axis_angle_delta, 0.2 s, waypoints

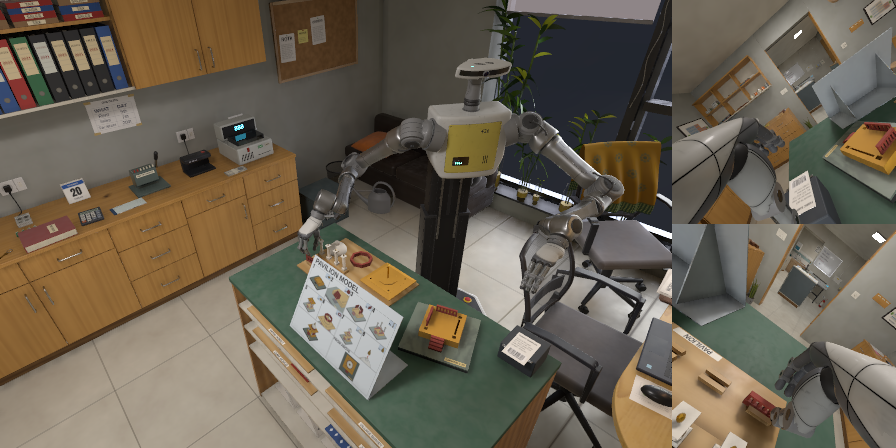R 234 -706 92, 1 -1 -100, 60 -80 1, 24, tips 15 31 134, 26 71 135, 7 70 135, -11 43 71. L 696 29 232, 28 -31 -91, -62 67 -42, 104, tips 9 10 133, 25 -112 135, 6 -113 135, -11 -113 131. Base. Camera 1665 -641 1183, -83 3 -56, 7 100 -5

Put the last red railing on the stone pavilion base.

right position: 0.0 0.0 -1.3; rotation: 0.70 0.39 0.60 0.1; gripper: 2.4; thumb: 0.0 0.0 0.0; index: 0.0 -0.1 -0.1; middle: 0.0 0.0 0.0; ring: 0.0 0.0 0.0
left position: 0.0 0.0 0.0; thumb: 0.0 0.0 0.0; index: 0.0 0.0 0.0; middle: 0.0 0.0 0.0
base: 0.0 0.0 0.0
